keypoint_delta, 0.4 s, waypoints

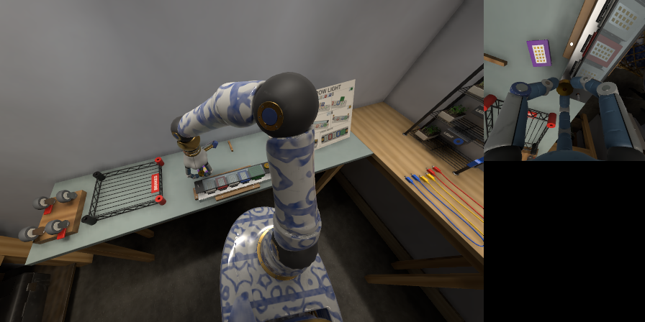R -172 582 355, -1 100 1, 20 1 -98, 22, tips 0 -18 145, 17 10 145, -16 10 145. Base. Camera 674, 0 81 58, 100 0 0

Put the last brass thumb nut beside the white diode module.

R486487456499501481503500514t500510495i486492493m514491492 B500500500
